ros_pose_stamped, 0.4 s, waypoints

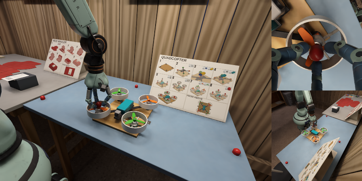R 274 -93 92, 0 0 -100, -41 91 0, 29, tips 0 -23 147, 19 11 147, -20 11 147. Base. Camera -109 -419 406, 83 33 -45, 40 -92 7
pose: {position: {x: 0.2738, y: -0.0926, z: 0.0919}, orientation: {x: -0.209, y: 0.978, z: 0.000, w: 0.002}}
gripper: {position: 0.0292}
thumb: {thumb_x: 0.0000, thumb_y: -0.0225, thumb_z: 0.1468}
index: {index_x: 0.0195, index_y: 0.0111, index_z: 0.1467}
middle: {middle_x: -0.0197, middle_y: 0.0115, middle_z: 0.1466}
base: {forward: 0.0000, left: 0.0000, turn_left: 0.000}

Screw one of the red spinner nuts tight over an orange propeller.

pose: {position: {x: 0.2741, y: -0.0928, z: 0.0918}, orientation: {x: -0.454, y: 0.891, z: -0.003, w: 0.002}}
gripper: {position: 0.0291}
thumb: {thumb_x: 0.0000, thumb_y: -0.0217, thumb_z: 0.1467}
index: {index_x: 0.0189, index_y: 0.0108, index_z: 0.1468}
middle: {middle_x: -0.0191, middle_y: 0.0114, middle_z: 0.1464}
base: {forward: -0.0001, left: -0.0002, turn_left: 0.000}
